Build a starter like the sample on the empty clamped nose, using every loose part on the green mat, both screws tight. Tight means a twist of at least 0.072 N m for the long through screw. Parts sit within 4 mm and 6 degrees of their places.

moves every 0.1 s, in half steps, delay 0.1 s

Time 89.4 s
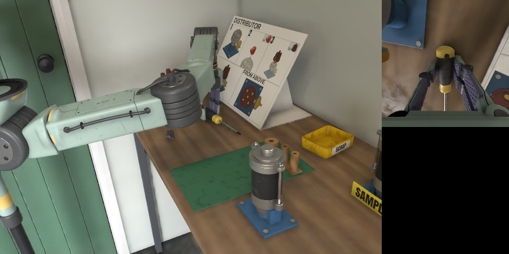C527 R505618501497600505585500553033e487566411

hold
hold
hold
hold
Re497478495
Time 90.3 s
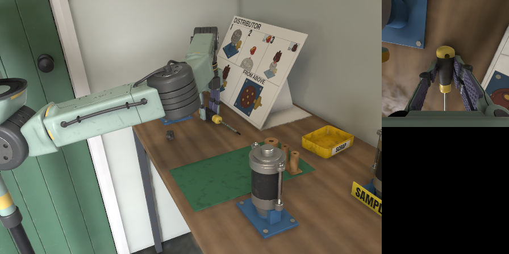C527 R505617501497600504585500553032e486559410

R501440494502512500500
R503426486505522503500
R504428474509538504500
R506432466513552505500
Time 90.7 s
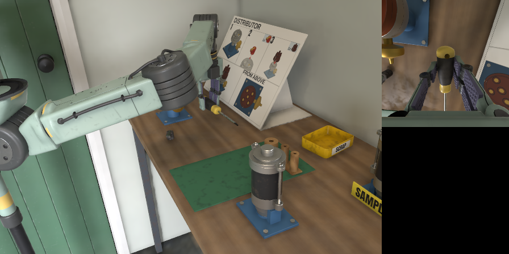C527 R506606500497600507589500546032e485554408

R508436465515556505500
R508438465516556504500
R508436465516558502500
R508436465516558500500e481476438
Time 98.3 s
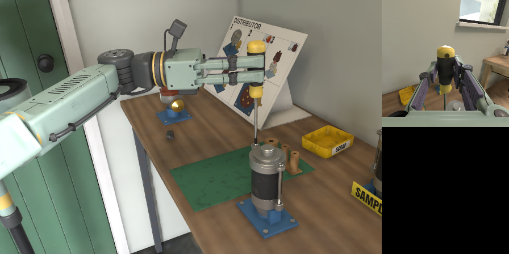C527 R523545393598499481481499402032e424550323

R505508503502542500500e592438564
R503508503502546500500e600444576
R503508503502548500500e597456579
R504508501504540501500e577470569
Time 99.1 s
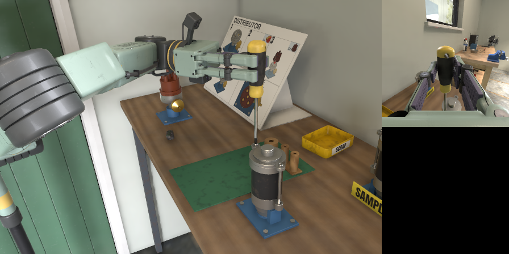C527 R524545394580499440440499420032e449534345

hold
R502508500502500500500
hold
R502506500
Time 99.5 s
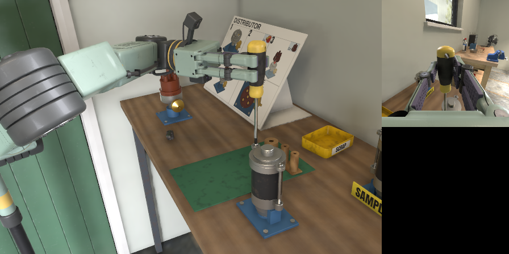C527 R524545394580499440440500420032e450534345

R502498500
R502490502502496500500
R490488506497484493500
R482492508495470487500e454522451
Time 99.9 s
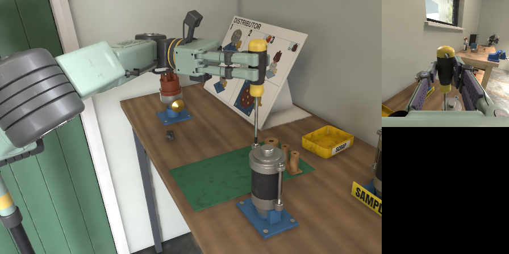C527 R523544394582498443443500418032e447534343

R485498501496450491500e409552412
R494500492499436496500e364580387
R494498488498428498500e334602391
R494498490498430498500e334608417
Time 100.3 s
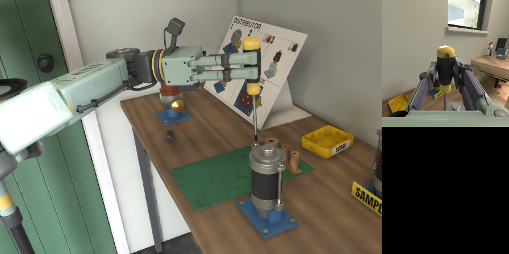C527 R521544394598494482482501402032e423549323

R495498493498432498500e348600447
R498498491498434498500
R500498490500434500500
R504498493500436502500
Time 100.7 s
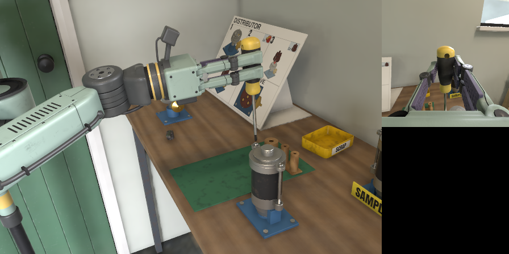C527 R521543392597493523523500403032e401562316

R508498494499436504500
R510498494497436505500e487380532
R512496494495436505500e528396531
R509498498495444505500e554448516
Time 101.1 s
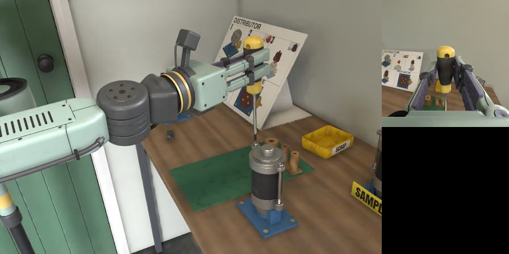C527 R523543391573497569569500427032e392545321

R506500501497458503500e556488505
R504502501498476502500
hold
hold
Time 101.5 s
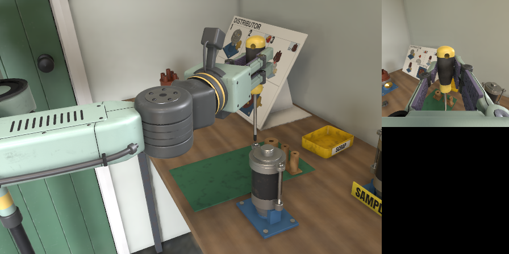C527 R524543392557500582582500443032e400543322

hold
R500502498
R500504498502502500500
R500508500e498500500
R500510500e500494502
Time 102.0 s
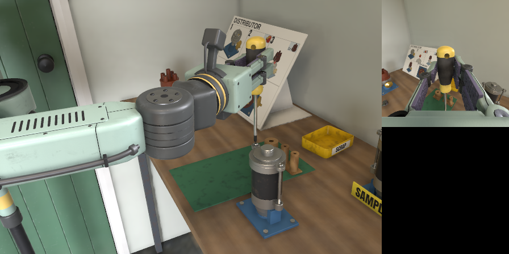C527 R524544391557499582582500443032e400543321

R500510500e502494502
R500510500
R500508502
hold
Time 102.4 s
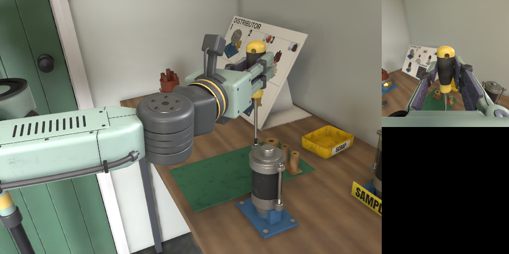C527 R524545391558498582582500442032e400543321

hold
R500508502500512502500
R500508502500526502500
R499506504500540500500
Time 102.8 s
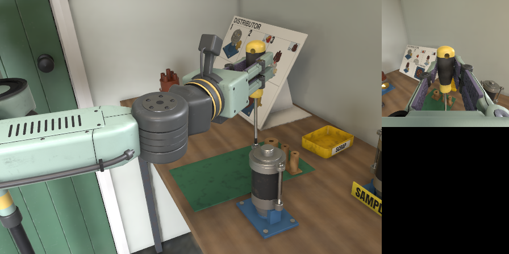C527 R523545391565498576576499435032e397543321

R501506504502552502500
R501506504502558502500
R499508504502556502500e512600472
R499510504502556502500e549612472
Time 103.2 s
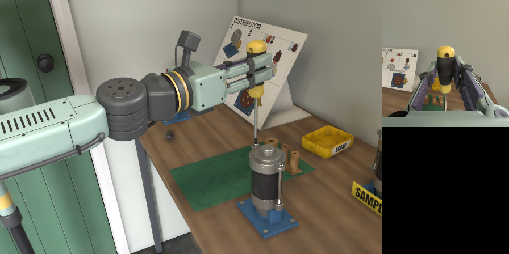C527 R523545392589499545545499411032e392555318

R499510504502558502500e581580486
R502510502503560503500e600528500
R503510503503558503500e611480515
R503508503504548501500e601456525
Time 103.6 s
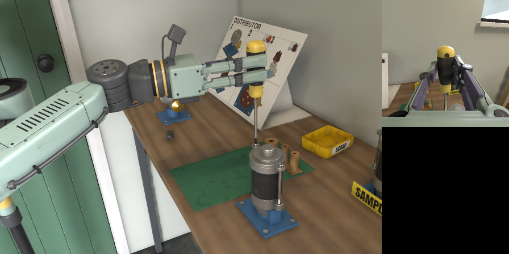C527 R523545393600499505505499400032e411562317

R502508502504538501500e574440527
R502508500504520501500e537458519
R502508500502508500500e515482507
hold
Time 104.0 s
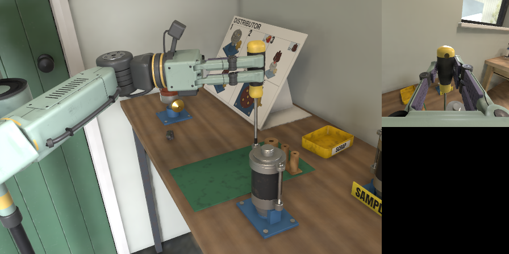C527 R523545393599498488488499401032e420553321

hold
R502508500502492502500
R502506500502486500500
R502506500502488500500
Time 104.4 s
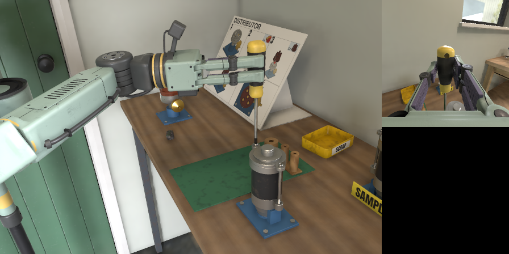C527 R523545393600499492492500400032e418555320

hold
hold
hold
R502508500502510500500
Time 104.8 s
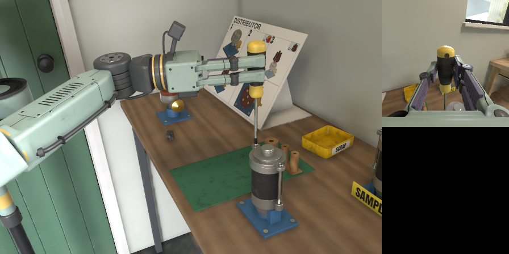C527 R523545393600499494494499400032e416556319

R502508502502522500500e549468521
R503508503502536502500e579444540
R505508503502546500500e603434560
R505508503502550500500e612436577
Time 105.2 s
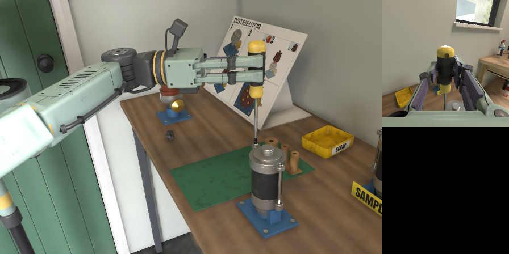C527 R523545393596499472472499404032e431546327

R503508503502550500500
R503508503502542500500
R502508500502530498500
R502508498504518499500
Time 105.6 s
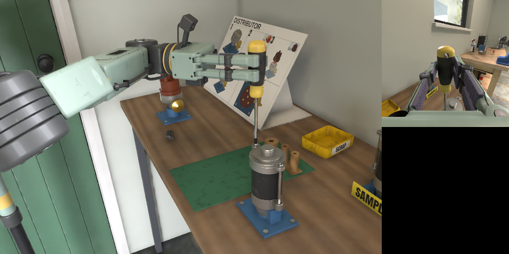C527 R524545394584498445445499416032e448537341

hold
R502508500
hold
R502506500
R504498501
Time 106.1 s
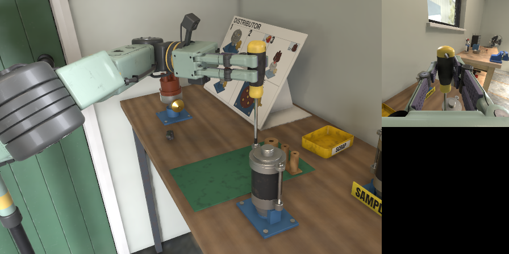C527 R524545394582498443443500418032e449537342

R502490500502496500500
R500486500502484500500
R498490500502468498500
R499498496500446500500
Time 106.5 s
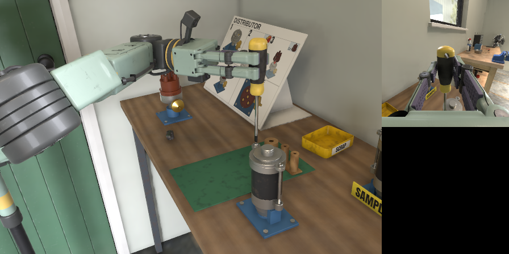C527 R524544394585500447447500415032e447538340

R499500496500432500500e360588392
R497498495500426498500e343606405
R495498497500426498500e352624428
R495500497498428498500e385638456
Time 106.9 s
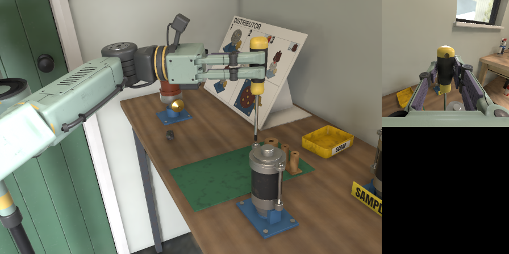C527 R524543393600500494494500400032e415560318

R497500495498430498500
R497496495500440498500e420534490
R497494495500458498500
R498498498500468498500
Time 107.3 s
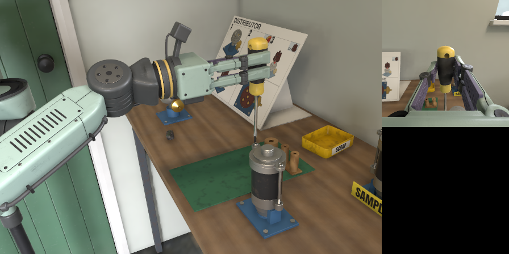C527 R523544393594500535535500406032e401571315

R500500500500472500500
R501496496502482500500
R501496494500492500500
hold
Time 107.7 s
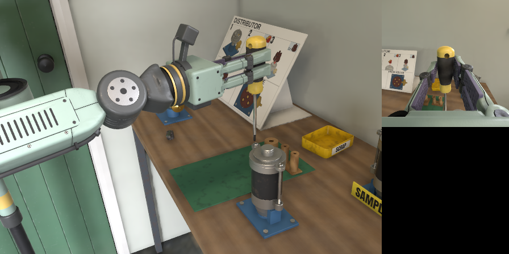C527 R523543392585499552552500415032e390548320

hold
hold
R500500500
Re505526489
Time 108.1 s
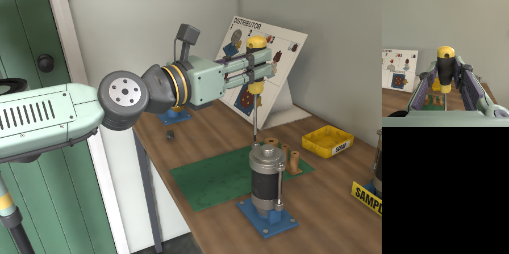C527 R523543392584500554554500416032e389542322

hold
hold
hold
hold
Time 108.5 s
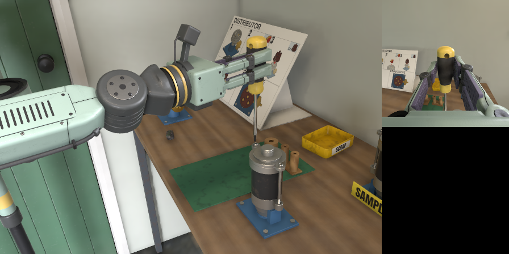C527 R523543392584500554554500416032e390545321

hold
R500500500500500498500e504522493
R500500500502494498500e504518493
R500500498502486498500
R500500498500472500500
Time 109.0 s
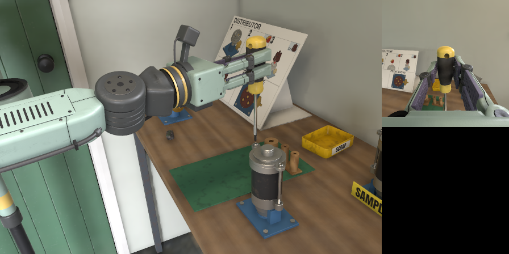C527 R523543392583498556556500417032e390546320

R500500498500460500500e529478507
R501500496500452500500
R503502497500450500500
R502500498500454500500e567500501
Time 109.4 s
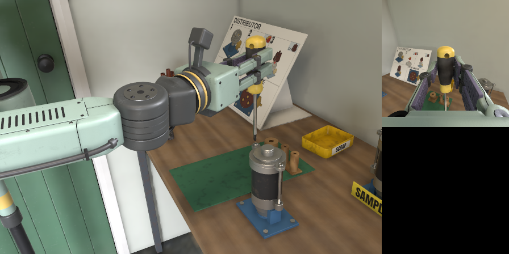C527 R523543391563498578578500437032e399542322

R500500500500466500500
R500500498500478500500
hold
hold
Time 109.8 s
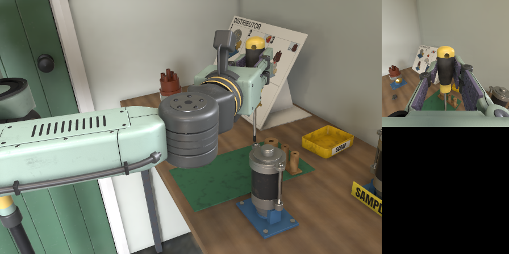C527 R524543391544499590590500456032e407543322

hold
hold
R502500502500500498500
R502502502
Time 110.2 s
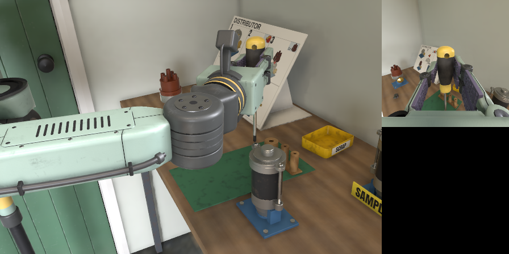C527 R524543391544499590590500456032e408543322

R502506502
R500510500
R500512500
R500510500
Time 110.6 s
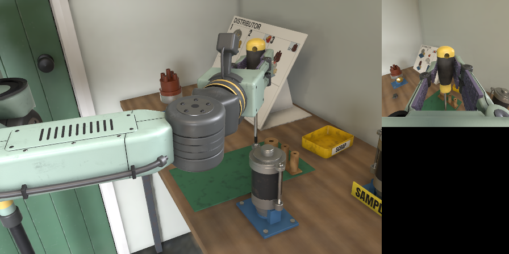C527 R524545391543498590590500456032e408544321

R500508500
hold
hold
hold
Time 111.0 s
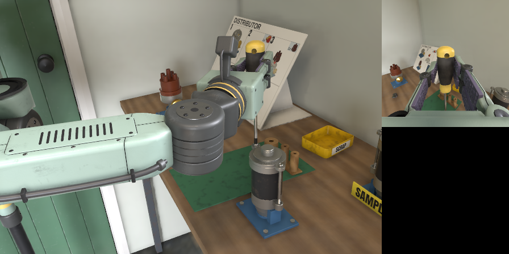C527 R524545391543498590590499456032e408545321

R502508500500512500500
R502508502500526500500
R500506502500542500500
R500506502502552500500e429502498
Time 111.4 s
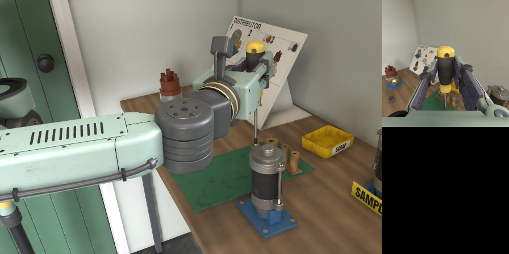C527 R524545392554497584584499446032e400544321

R500506502502558500500
R499506504502560502500
R499508504501558504500
R499508504501556504500
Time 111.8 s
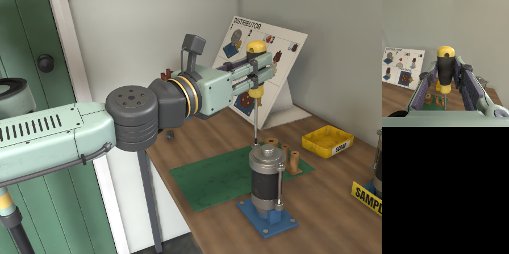C527 R524545392584497554554498416032e392555318

R499510504502556502500
R502510502503558503500
R502508500506550501500e587516503
R502508500504538501500e570490508
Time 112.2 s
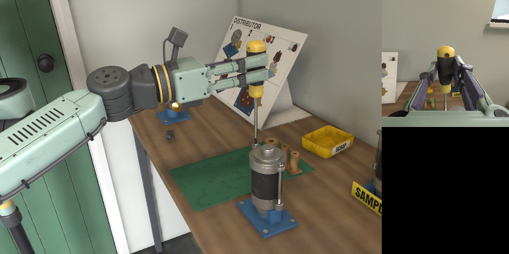C527 R523545393598498522522498402032e403567316

R500508500504522501500
hold
R502508500
hold
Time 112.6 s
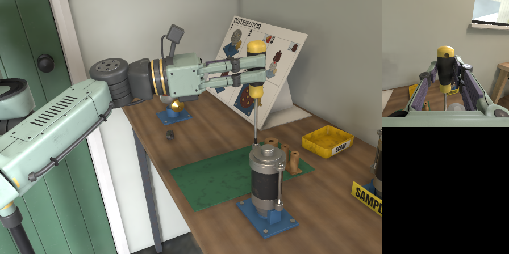C527 R523545393600497504504499400032e412565317

hold
R502508500502492502500
R502506500502486500500
R500506500502488500500
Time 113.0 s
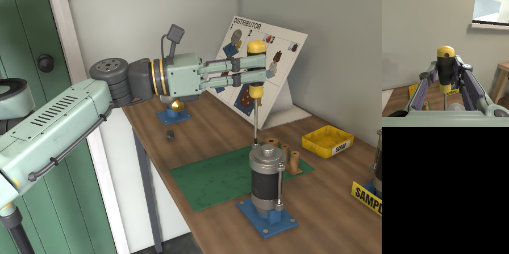C527 R523545393600497506506499400032e411565317

hold
hold
R503508503502512502500
R503508503502526502500e555470512
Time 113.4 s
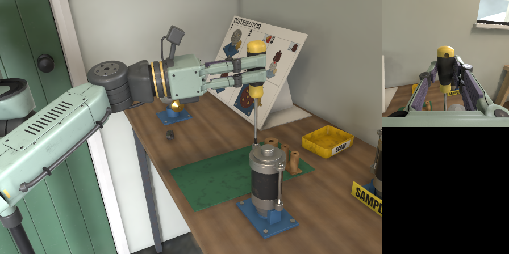C527 R523545393599497510510499401032e411567316

R503510505502542502500e590442529
R503510505504554501500e622424550
R503510505504562501500e642416571
R505508503504562501500e638424587
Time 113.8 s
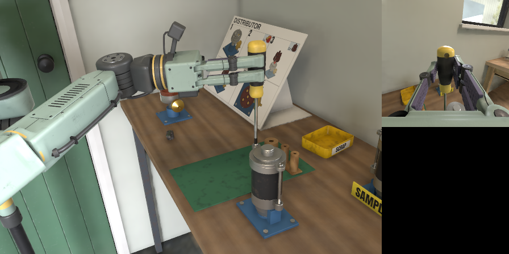C527 R523545393598497479479499402032e432552326

R503508503504550501500e607442582
R502508502504538499500e571452567
R502508500504522499500e538470541
R502508500
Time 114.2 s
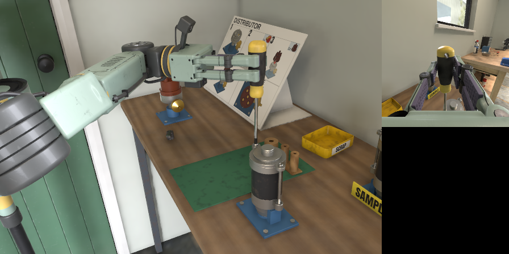C527 R524545394587497451451499413032e446542337

hold
hold
R502506500504494501500
R502506500502488500500
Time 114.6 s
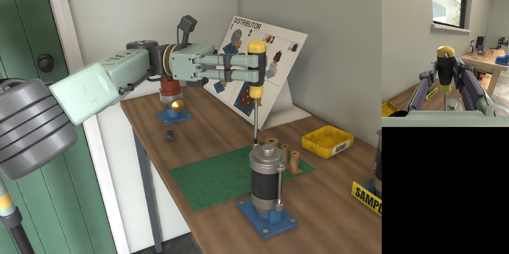C527 R524545394586497448448499414032e446541338

R502506500502490500500
R502506502502494500500
hold
hold
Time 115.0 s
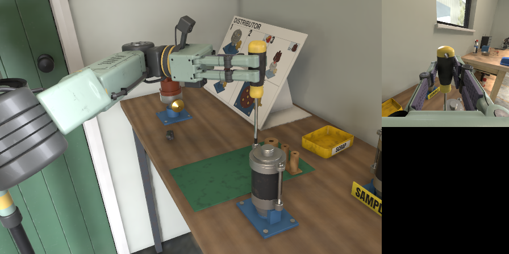C527 R524545394588497453453499412032e444542336

R502498500
R502490500504498501500
R509486496506484508500
R516490493506468512500
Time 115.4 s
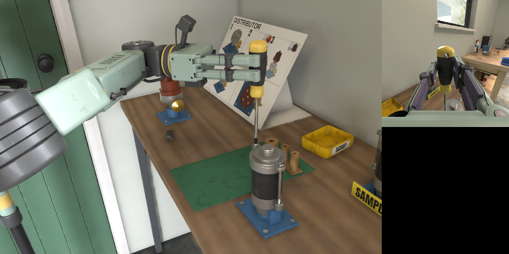C527 R524544394589498454454500411032e444542335

R514496493504448509500
R504500499502434502500e377598419
R498500502500426500500
R496500501498426498500e365588451
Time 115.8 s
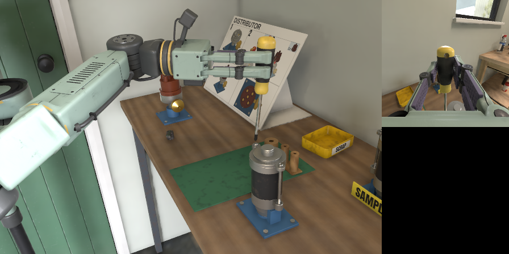C527 R527544393599506486485501401032e427556322

R496500501498430498500e385556472
R494498501500436498500e410518488
R493498503500446498500
R494498501500460498500
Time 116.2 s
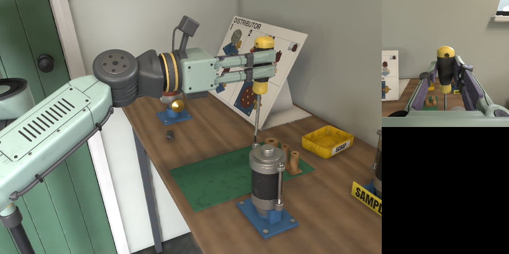C527 R526544394594506534534500406032e404568316

R500492490501478496500e458422515
R504492484503486497500e501526494
R501500494502482498500e535602481
R495502503500478498500
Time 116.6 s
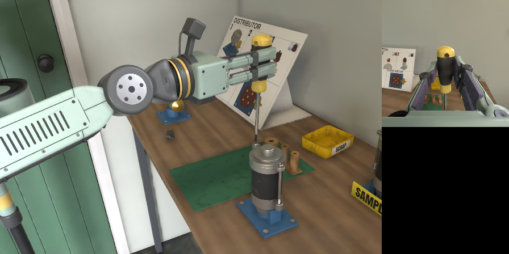C527 R526543393585503552552500415032e396558317

R495500503500480498500
R498500500500480498500e544584504
R499502496502468498500
R497500493503446497500e600618531
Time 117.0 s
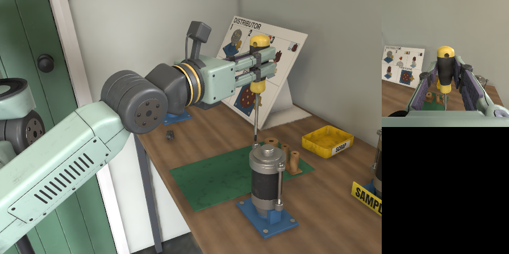C527 R525543393576502565565500424032e406581315

R495504493505438495500
R497500495505448495500
R497498497503468497500
hold
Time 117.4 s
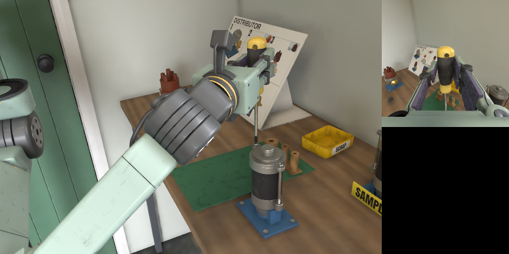C527 R524543391544498590590500456032e427600323

hold
hold
Re493488494
Re481468485
